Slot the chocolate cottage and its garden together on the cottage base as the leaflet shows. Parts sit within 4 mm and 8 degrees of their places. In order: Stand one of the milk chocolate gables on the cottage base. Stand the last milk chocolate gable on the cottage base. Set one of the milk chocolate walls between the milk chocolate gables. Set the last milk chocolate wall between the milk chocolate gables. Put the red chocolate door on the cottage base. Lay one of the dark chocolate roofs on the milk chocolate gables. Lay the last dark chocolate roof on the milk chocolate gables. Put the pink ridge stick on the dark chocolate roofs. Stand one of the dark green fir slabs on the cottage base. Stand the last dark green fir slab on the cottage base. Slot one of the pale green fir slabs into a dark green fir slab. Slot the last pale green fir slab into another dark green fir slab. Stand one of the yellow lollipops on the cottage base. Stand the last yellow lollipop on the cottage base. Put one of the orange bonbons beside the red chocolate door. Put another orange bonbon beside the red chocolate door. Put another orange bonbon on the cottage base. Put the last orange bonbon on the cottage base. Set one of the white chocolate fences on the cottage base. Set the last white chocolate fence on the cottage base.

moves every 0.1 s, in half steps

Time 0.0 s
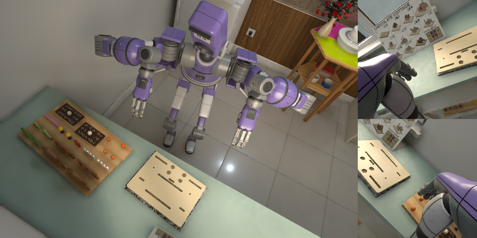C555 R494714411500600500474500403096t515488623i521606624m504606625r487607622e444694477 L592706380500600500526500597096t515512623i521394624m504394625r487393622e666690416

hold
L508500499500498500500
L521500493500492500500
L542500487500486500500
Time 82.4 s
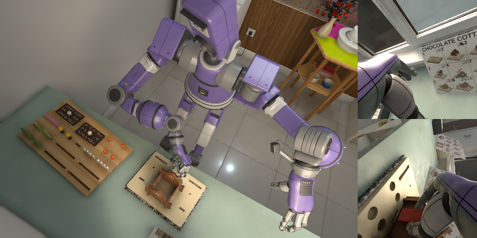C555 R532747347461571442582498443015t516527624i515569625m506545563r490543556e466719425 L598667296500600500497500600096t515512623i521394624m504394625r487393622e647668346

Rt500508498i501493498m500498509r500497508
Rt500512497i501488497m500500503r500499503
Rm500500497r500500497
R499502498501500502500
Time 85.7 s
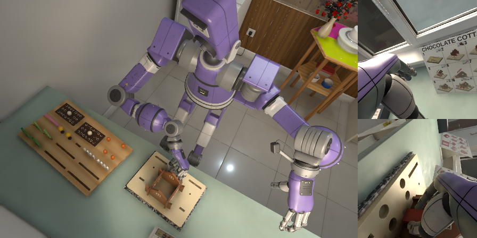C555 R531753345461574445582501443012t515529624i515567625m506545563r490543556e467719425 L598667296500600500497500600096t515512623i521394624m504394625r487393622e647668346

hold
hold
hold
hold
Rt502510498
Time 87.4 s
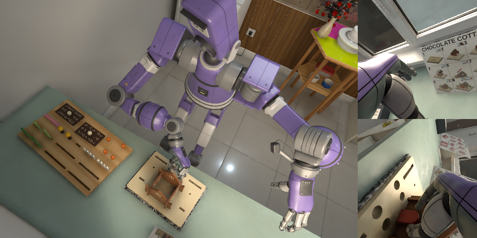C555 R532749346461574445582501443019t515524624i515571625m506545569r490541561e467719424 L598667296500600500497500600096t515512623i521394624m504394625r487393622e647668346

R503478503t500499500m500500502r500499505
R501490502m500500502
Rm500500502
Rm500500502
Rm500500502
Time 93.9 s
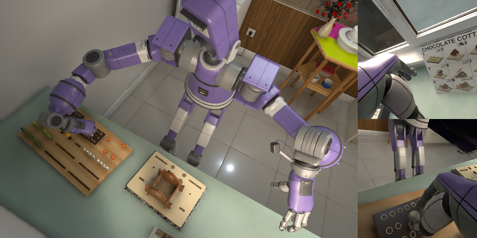C555 R432753396497598521599500511004t516534624i516562625m507544564r490542557e442688441 L598667296500600500497500600096t515512623i521394624m504394625r487393622e647668346

R522458485495512504500m500501499r500501499
R539450473493518505500
R555452465492524506500
R566460456489530509500
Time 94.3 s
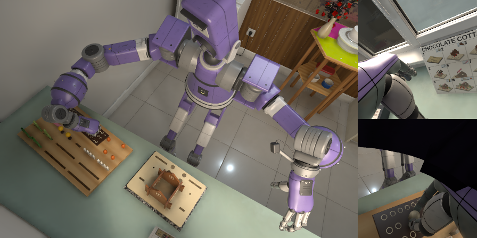C555 R440743390496599516600505499004t516534624i516562625m507545563r490543556e440685447 L598667296500600500497500600096t515512623i521394624m504394625r487393622e647668346

R567470453489534509500
R569474452489534509500e496488517
R571476451489534511500e497488510
R571478451489532511500e499494503
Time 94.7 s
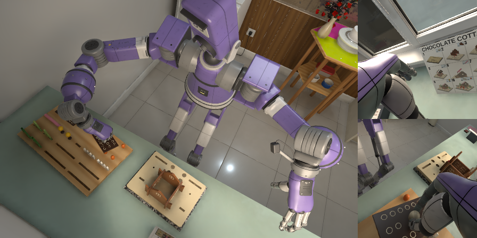C555 R455737380490599510596512474004t516534624i516562625m507545563r490543556e440683450 L598667296500600500497500600096t515512623i521394624m504394625r487393622e647668346

R572480449490532513500e499496492
R570480450490532513500
R571480451492532512500
R571478451493534514500
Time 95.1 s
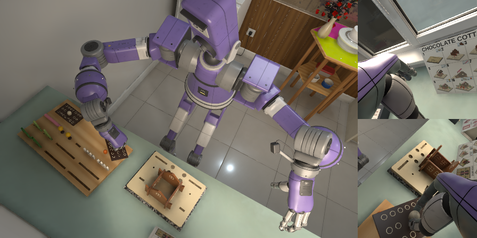C555 R470732369483598507585518451004t516534624i516562625m507545563r490543556e440682446 L598667296500600500497500600096t515512623i521394624m504394625r487393622e647668346

R572480449495534515500
R570480450495532515500
R570480450495532515500
R570478450497532514500t502511496i501488496
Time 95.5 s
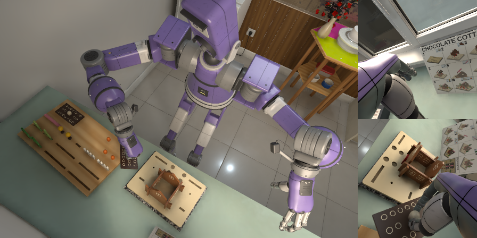C555 R485728358474596509568525431004t516534624i516562625m507545563r490543556e443683432 L598667296500600500497500600096t515512623i521394624m504394625r487393622e647668346

R570480450500532515500e534488408
R570480450500534515500
R572478449500534515500
R570480450502532514500
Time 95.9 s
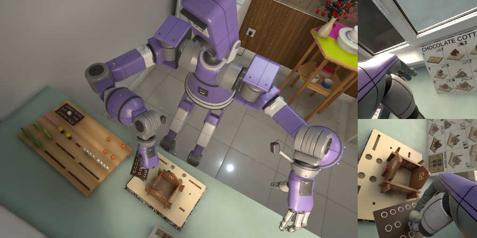C555 R499724349467593516548531418005t517534624i515562625m507545563r490543556e453680411 L598667296500600500497500600096t515512623i521394624m504394625r487393622e647668346

R569478448502532516500
R570482450502532516500
R570486450503532514500
R567492448505530513500e596476428
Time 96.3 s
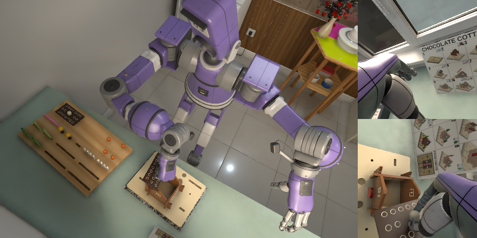C555 R516719337462588529520538410004t517534624i515562625m507545563r490543556e471676392 L598667296500600500497500600096t515512623i521394624m504394625r487393622e647668346

R569506448506532515500e607478434
R565524452505530513500e606478448
R549544462504522509500e586494467
R529558477502514506500e560516482
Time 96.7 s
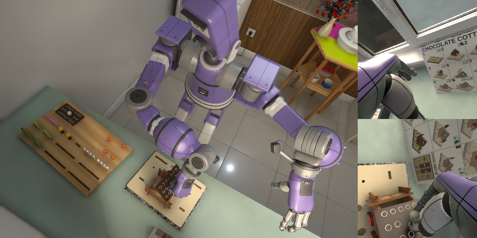C555 R529724327461582542496544410004t517534624i515562625m507545563r490543556e493672380 L598667296500600500497500600096t515512623i521394624m504394625r487393622e647668346

R513554488
R503536497500500500500t500511497
R500520500
R500506500
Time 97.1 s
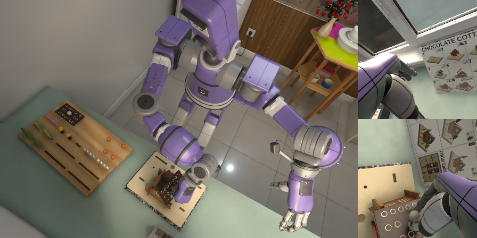C555 R531732326462581544493545411005t517534624i515562625m507545563r490543556e497676379 L598667296500600500497500600096t515512623i521394624m504394625r487393622e647668346

hold
hold
R500500500500498500500
R500500500501496502500
R500500500503492501500
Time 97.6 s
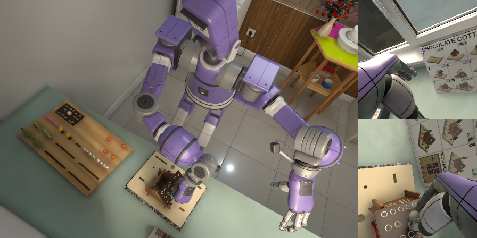C555 R531732326461581543494545411005t517534624i515562625m507545563r490543556e497676379 L598667296500600500497500600096t515512623i521394624m504394625r487393622e647668346

R502500499504490500500
R502500499503492501500
R502498499503494501500
R500498500t499511496
